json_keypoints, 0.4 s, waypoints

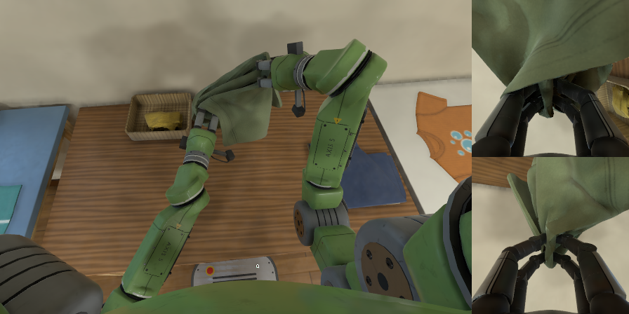R 535 -121 416, 75 30 -59, -31 95 9, 1, tips 18 -9 147, 18 8 146, -18 7 146, -18 -10 148. L 510 34 303, 98 -20 -9, -2 30 -95, 0, tips 17 7 148, 18 -8 148, -18 -8 148, -18 9 148. Base. Head -5 62. Camera 96 -6 808, 47 -4 -88, -9 -100 0
{"right": {"points": [445.3, -157.3, 487.4, 538.1, -131.1, 415.3, 531.6, -111.4, 417.1], "thumb": [17.9, -9.2, 146.6], "index": [18.4, 7.6, 146.4], "middle": [-18.4, 6.7, 146.1], "ring": [-18.4, -9.6, 147.8]}, "left": {"points": [393.1, 58.1, 313.4, 509.9, 37.1, 293.5, 510.4, 31.0, 312.6], "thumb": [17.5, 6.7, 148.0], "index": [18.4, -8.3, 147.7], "middle": [-18.4, -7.7, 148.2], "ring": [-18.4, 9.5, 147.8]}, "base": [0.0, 0.0, 0.000], "head": [-0.088, 1.082]}

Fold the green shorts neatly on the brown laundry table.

{"right": {"points": [442.5, -162.8, 474.7, 534.3, -136.1, 401.4, 527.6, -117.3, 402.6], "thumb": [18.6, 18.5, 129.8], "index": [18.4, -31.6, 119.2], "middle": [-18.4, -31.1, 119.1], "ring": [-18.4, 31.2, 119.3]}, "left": {"points": [391.2, 73.4, 346.3, 505.4, 44.6, 320.8, 507.3, 41.9, 340.5], "thumb": [18.1, -25.0, 128.1], "index": [18.4, 34.9, 117.4], "middle": [-18.4, 35.4, 116.7], "ring": [-18.4, -33.0, 118.2]}, "base": [0.0, 0.1, 0.000]}
